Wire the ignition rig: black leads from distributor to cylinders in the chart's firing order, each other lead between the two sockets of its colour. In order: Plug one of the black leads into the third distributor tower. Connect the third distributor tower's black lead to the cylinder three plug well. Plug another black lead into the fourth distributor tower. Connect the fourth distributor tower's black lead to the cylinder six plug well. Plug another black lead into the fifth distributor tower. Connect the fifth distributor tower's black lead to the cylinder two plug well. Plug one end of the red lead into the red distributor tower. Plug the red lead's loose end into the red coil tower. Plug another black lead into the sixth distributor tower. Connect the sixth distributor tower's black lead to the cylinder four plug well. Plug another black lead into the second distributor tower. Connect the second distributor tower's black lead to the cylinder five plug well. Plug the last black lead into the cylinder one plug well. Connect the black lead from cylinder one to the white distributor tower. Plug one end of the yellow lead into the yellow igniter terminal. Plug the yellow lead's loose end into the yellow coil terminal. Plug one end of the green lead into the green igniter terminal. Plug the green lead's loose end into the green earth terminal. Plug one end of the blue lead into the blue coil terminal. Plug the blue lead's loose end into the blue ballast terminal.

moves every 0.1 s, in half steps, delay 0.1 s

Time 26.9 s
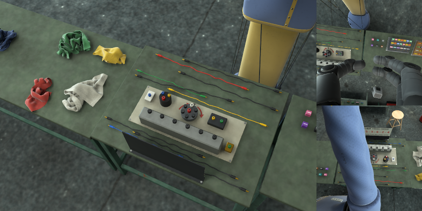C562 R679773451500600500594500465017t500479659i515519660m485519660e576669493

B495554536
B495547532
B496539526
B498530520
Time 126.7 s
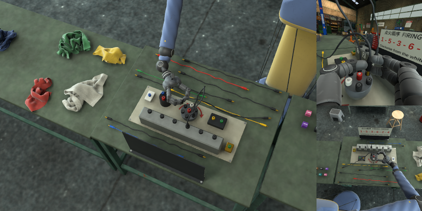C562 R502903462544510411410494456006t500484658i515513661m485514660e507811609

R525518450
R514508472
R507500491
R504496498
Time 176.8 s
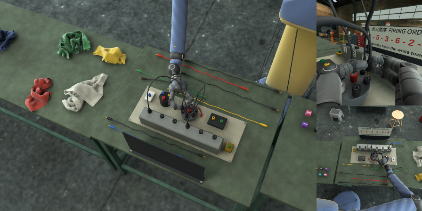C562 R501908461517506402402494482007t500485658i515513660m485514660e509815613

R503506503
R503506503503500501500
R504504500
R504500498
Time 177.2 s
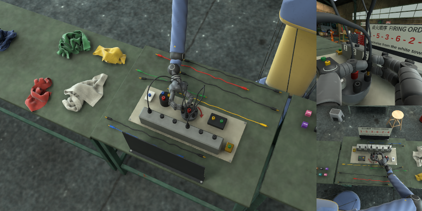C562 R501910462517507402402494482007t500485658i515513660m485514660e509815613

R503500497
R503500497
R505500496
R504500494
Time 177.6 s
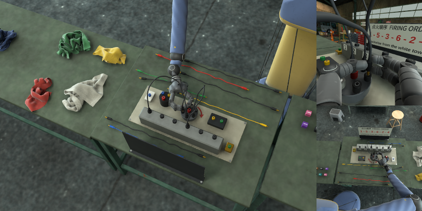C562 R501911461517507402402494482007t500485658i515513660m485514660e509816612

R502502495
R503496501
R503496503
hold
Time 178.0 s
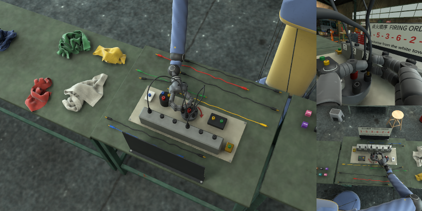C562 R501911461517507402402494482007t500485658i515514660m485514660e509816612

hold
hold
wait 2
R503498501
R503500501
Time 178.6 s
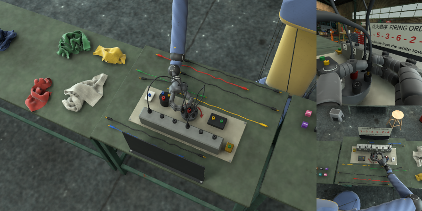C562 R501911460517507402402494482007t500485658i515514660m485514660e509816612

R503502501
R502502499
R502504499
R503506501
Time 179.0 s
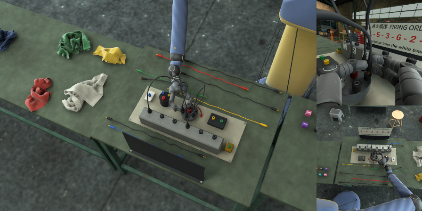C562 R501912460517507402402494482007t500485658i515514660m485514660e509817612

R504508500
R504508498
hold
R503502501499500498500
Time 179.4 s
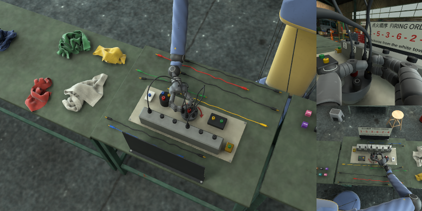C562 R501913461517508402402494483007t500485658i515514660m485514660e510818611

R503496501500500500500
hold
hold
hold
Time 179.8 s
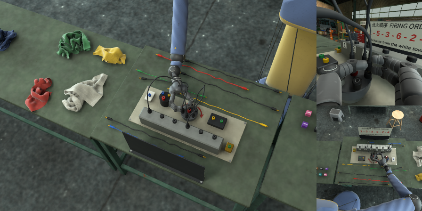C562 R501913461517508402402494483007t500485658i515514660m485514661e510818612

hold
hold
R502496499497498499500i500493496
Rt500503498i500497498m500496497
Rt500499500i500502499m500501499
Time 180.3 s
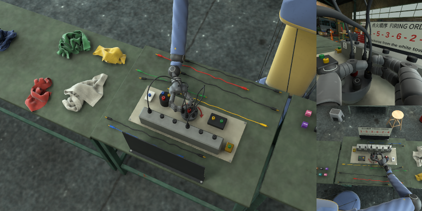C562 R501913461517507402402494483007t500485658i515514660m485514661e510818611

R504496498500500500500t500497501i500504500m500503500
Rt500497501m500503500
Rt500497501i500503500
Ri500501500
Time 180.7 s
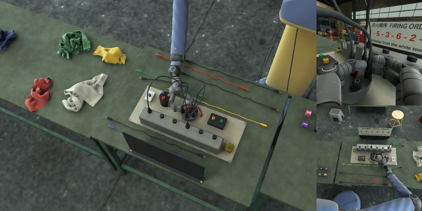C562 R501913460517507402402495483013t500482658i515517660m485517660e510818611

R503494501503498501500
R502490499504498500500t500501500
R502488499504500500500t500501500
R504490498505500502500i500499500m500499500
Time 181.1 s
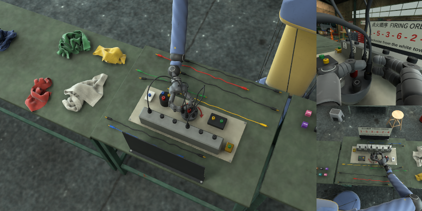C562 R501912460517510402402495482014t500481659i515518660m485518660e509816612

R504490498505500502500t500505498i500496499m500496498
R504490498504500500500t500509495i500493496m500492496
Rt500510494i500492496m500491495
Rt500509495m500492496
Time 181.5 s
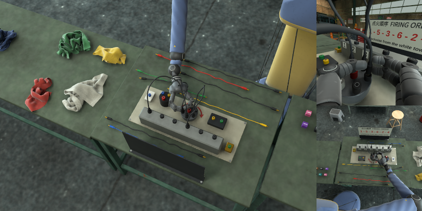C562 R501912460517513402402495482008t500485657i515514658m485515659e508814613

Ri500494497m500491496
Rt500514492i500489495m500487494
Rt500517490i500487493m500485492
Rm500485492
Rt500517490m500484492
Ri500487493
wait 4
R502492499
hold
hold
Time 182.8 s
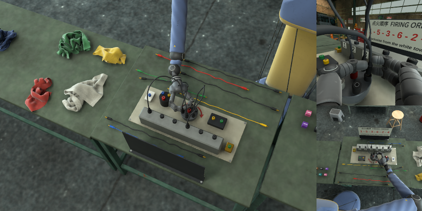C562 R501911460517513402402495482006t500486657i515513658m485515659e508813613

R504500498
R504510498
R504520500
R504528500
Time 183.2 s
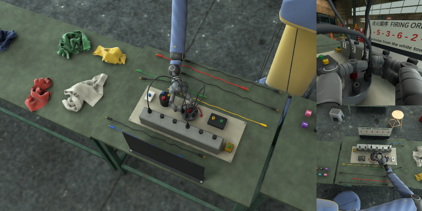C562 R501912460517512402402494482006t500486657i515513658m485515659e509815612

R502530499
R503530501
R503532501
R502528499
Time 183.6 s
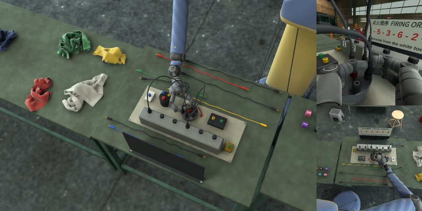C562 R502913459517512402402494483006t500486657i515513658m485515659e509816611

R502516499
R502506499
R502504499
hold
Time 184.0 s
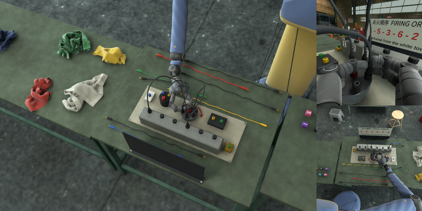C562 R501913459517513402402494482006t500486657i515513658m485515659e509815613

hold
R502502499
R502498499
R502496499
R502494499
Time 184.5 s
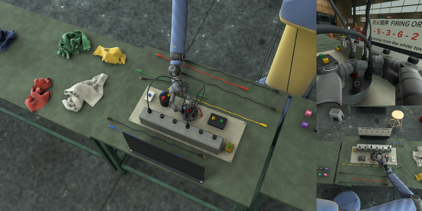C562 R501913460517513402402495482006t500486657i515513658m485515659e509815613

hold
hold
R502500499
R502506499
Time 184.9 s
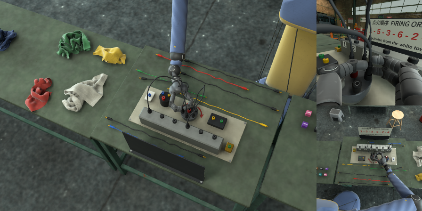C562 R501913460517513402402495482006t500486657i515513658m485515659e509815613

R502504499t500512493i500491496m500489495e500504489
R502500499t500502498i500500499m500497498
Rt500495501i500505501m500503500
R503500501t500494502i500506502m500504501
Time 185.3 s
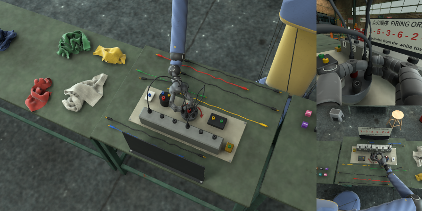C562 R501913460517513402402495482009t500484657i515514659m485516659e509815612

R501496508t500495502i500506502m500504501
R501492517t500496502i500503501m500503501
R500488530t500499500i500501500m500501500
R498486536
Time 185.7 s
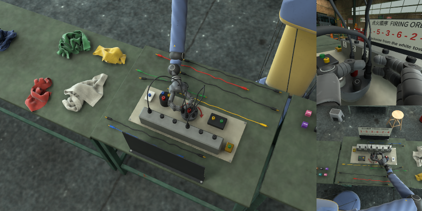C562 R501912463517513402402495483018t500478659i515519660m485519660e509813615

R499490524
Rt500501500
hold
hold
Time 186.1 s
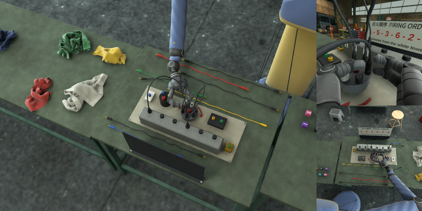C562 R500911466517513402402495482018t500479659i515519660m485519660e509811617

hold
hold
R503498503
R503498503
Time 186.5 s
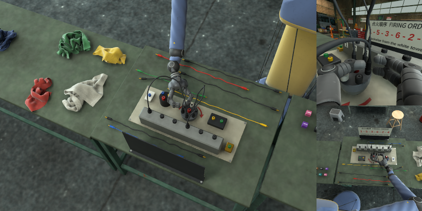C562 R500911466517513402402495482017t500480659i515519660m485519660e509811617

hold
hold
R492484508
R480472515501500502500
R474460520499500509500
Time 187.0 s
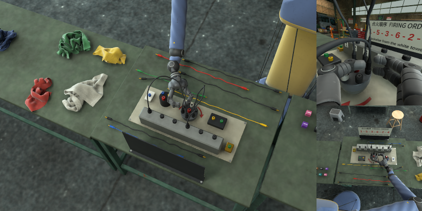C562 R499909467517513402402495482017t500480659i515519660m485519660e508809619

R472454521496500517500
R478452516494498526500
R484456509494498531500
R490460507493500534500
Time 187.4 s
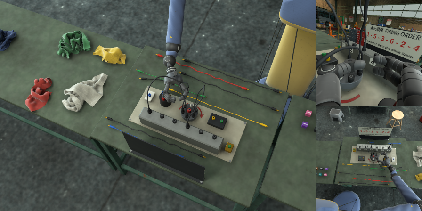C562 R493900471516513402404479482017t500480659i515519660m485519660e508803624

R492464506493500534500e497482503
R494464507493500534500
R495466504495500535500
R496466506495500535500
